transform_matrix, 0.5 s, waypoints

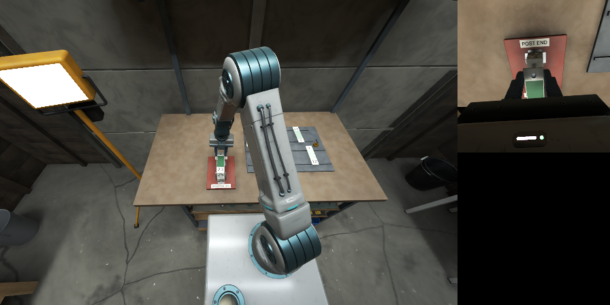R 491 176 109, -8 7 -99, 0 -100 -7, 35. Base. Camera -3 148 796, 59 -2 -81, -3 -100 0
matrix: 0.997 -0.002 -0.076 0.491 0.004 -0.997 0.072 0.176 -0.076 -0.072 -0.994 0.109; gripper: 0.035
base: 0.000 0.000 0.000

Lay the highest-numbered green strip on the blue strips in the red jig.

matrix: 0.998 0.000 -0.055 0.491 0.003 -0.999 0.054 0.176 -0.055 -0.054 -0.997 0.080; gripper: 0.029
